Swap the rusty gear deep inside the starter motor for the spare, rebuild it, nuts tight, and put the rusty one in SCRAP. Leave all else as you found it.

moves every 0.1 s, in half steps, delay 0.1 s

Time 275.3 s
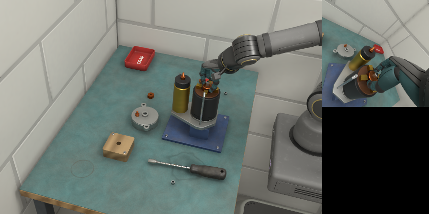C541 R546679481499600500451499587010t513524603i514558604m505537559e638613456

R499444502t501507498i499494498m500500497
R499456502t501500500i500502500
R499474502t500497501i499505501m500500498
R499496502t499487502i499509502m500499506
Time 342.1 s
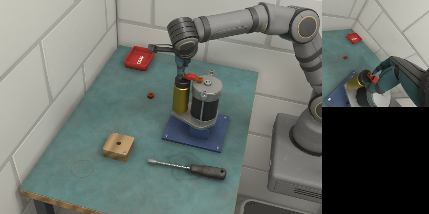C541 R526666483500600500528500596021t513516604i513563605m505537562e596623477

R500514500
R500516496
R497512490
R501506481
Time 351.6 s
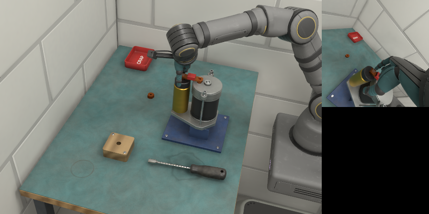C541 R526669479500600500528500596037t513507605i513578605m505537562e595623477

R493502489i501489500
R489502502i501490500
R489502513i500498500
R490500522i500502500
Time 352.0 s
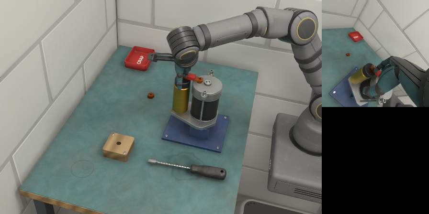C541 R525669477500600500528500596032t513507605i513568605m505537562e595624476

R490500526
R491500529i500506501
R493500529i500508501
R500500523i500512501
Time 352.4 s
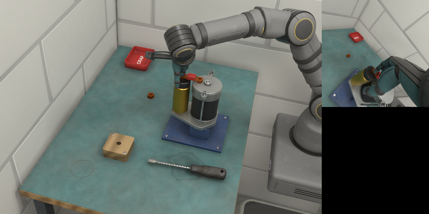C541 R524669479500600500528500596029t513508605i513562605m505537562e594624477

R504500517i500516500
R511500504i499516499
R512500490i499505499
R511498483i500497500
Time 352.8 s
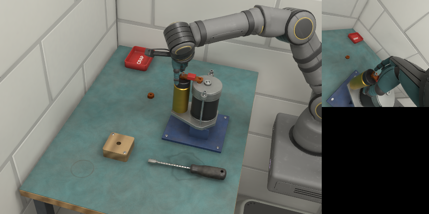C541 R524669482500600500528500596035t513508605i513575605m505537562e594624477

R510498478
R509498476i500495501
R505498474i500493501
Ri500490501
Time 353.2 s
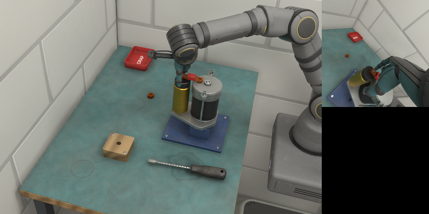C541 R526669480500600500528500596037t513507605i513578605m505537562e595623476

R493500489i501488500
R489502500i501488500
R487502512i501496500
R488500521i500502500
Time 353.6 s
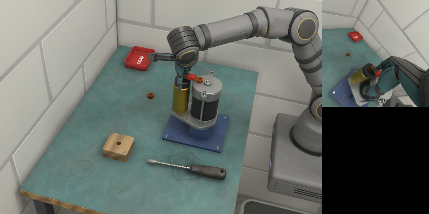C541 R525669477500600500528500596032t513507605i513567605m505537562e595623476

R488500525i500504500
R491500529i500506500e497504514
R496502528i500509500e501502515
R500504523i500511500
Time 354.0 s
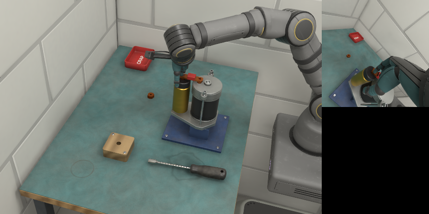C541 R524669479500600500528500596029t513508605i513563605m505537562e594624476

R505504515i499515501
R511502504i498514500
R512498492i499504500
Ri500497500
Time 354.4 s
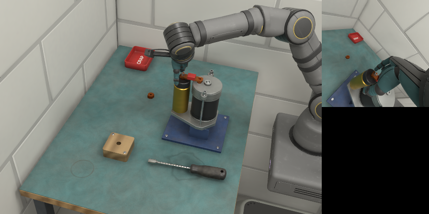C541 R524670482500600500528500596036t513508605i513575606m505537562e594624478

Ri501495500
R503500499i500495500
Ri500495500
Ri500495500
Ri500494500
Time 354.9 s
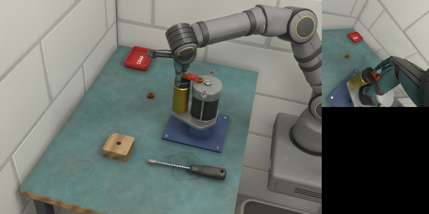C541 R525669481500600500528500596035t513507605i513574605m505537562e595623478

R501500496
R504498489i500493500
R507498481
R507498475i500492500
R504498474i500490500
R497500480
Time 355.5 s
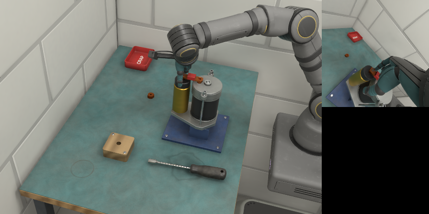C541 R526669479500600500528499596036t513507605i512575605m505537562e595623477

R491502490i501490500
R490500505i501500500
R491500514i500504500
R490500522i500506501
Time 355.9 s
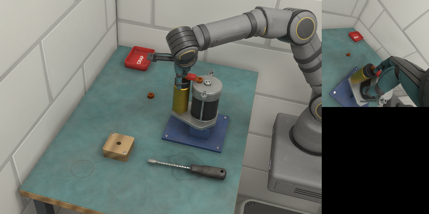C541 R525669477500600500528500596031t513507605i513565605m505537562e594624476

R490500526i500504500
R491500529i500505500
R496500528i500508500
R500500523i500512501
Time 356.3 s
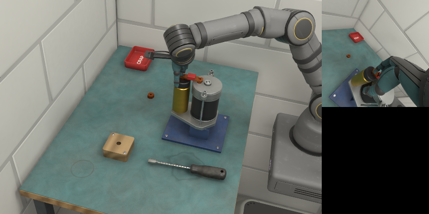C541 R523669480500600500528500596029t513508605i513562605m505537562e594624477

R504502517i499515501
R511504506i499516500
R513500494i499508499
R510500491i500498500
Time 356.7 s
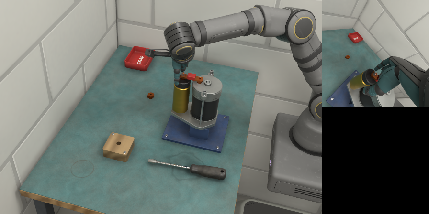C541 R524670482500600500528500596036t513508605i513576605m505537562e594624478

Ri500495500
Ri500494500
Ri500495500
Ri500495500
Ri500494500
R501498498
R502498490i500493500
R505498481
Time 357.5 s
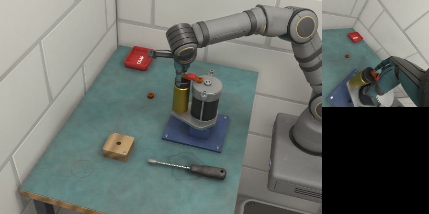C541 R525670481500600500528500596035t513507605i513574605m505537562e595623477

R505498474i500492500
R504498474i500490500
R499500480i501489501
R492502493
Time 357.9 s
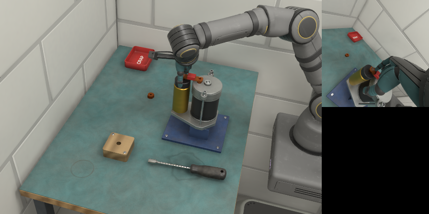C541 R526669478500600500528499596034t513507605i512571605m505537562e595623476

R492500505i500502500
R491500514i500505500
R490500522
R490500526i500504500
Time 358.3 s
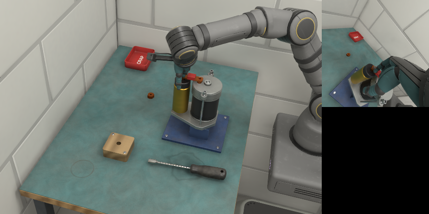C541 R525669477500600500528500596032t513508605i513567605m505537562e594624476

R491502531i500505500
R493502529i500508500
R500504523i500512500
R504504517i500515500
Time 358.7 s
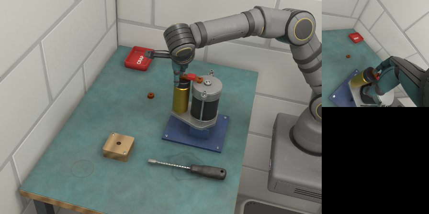C541 R523669480500600500528500596028t513508605i513561605m505537562e594624477

R509504505i500518500
R511504500i499521501
R511504498i499523500
Ri498525499
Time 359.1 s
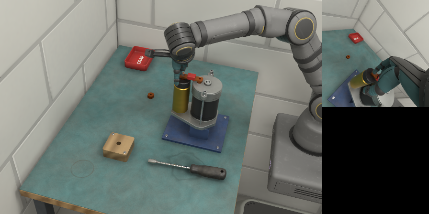C541 R524669481500600500528500596028t513508605i515560604m505537562e594624477

Ri497525498
R508504507498502499500i498526498
Ri497527497
R509504510i496528497
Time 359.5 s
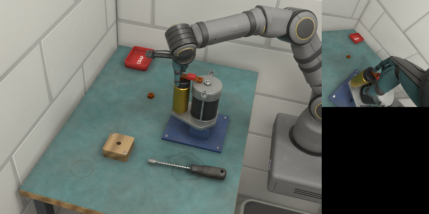C541 R524669480500600500527500596030t513508605i516563605m505537562e595623477

R507504509i495529496
R497502501i495530495
R489498496i494530494
R492488499i493530493
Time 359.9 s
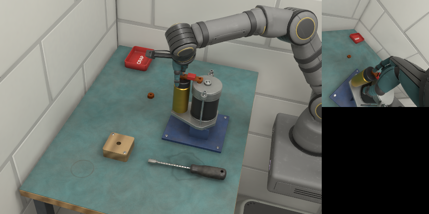C541 R523669479499600500527500596031t513508605i515566606m505537562e595623477

R500480511i493528493
R514482520i497506498e512494509
R522488526i503483504e523488513
R519496524i504478505e521488512
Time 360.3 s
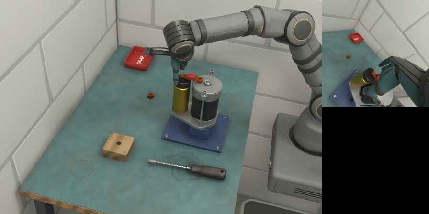C541 R523667480500600500528500596045t513507605i508594600m505537562e593624476

R513498516i503483503
hold
Ri501496501
hold
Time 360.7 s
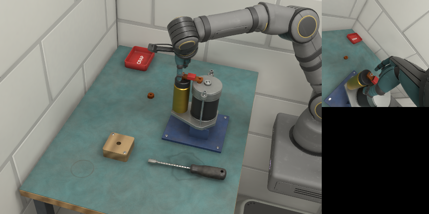C541 R525666483500600500528500596035t513507605i512572605m505537562e596623478

hold
R505486498500490500500
R508474495500478500500
R516474491500466500500
R519484488500456500500
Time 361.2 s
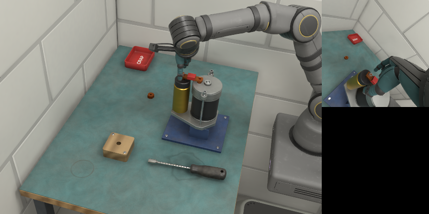C541 R526665482500600500524500597033t513508605i513571606m505537562e598622478

R522494487500452500500
R523500483500450500500
R523502483500448500500
R523502483500448500500
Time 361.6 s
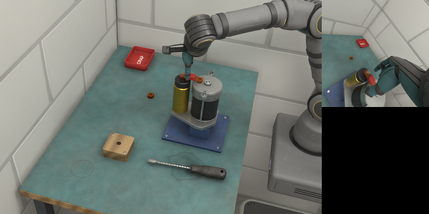C541 R529663480500600500500500600033t513508605i513570606m505537562e607617475

R523502485500448500500
R523502485500448500500
R523502485500448500500
R523502485500448500500
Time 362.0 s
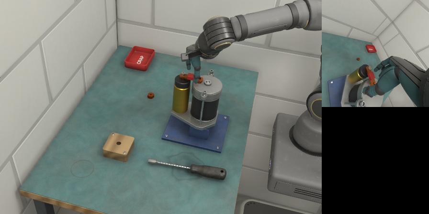C541 R533663477500600500472500596033t513508605i513570606m505537562e619612469

R523502485500448500500
R523502485499448502500
R523504485497448501500
R523504485497448501500
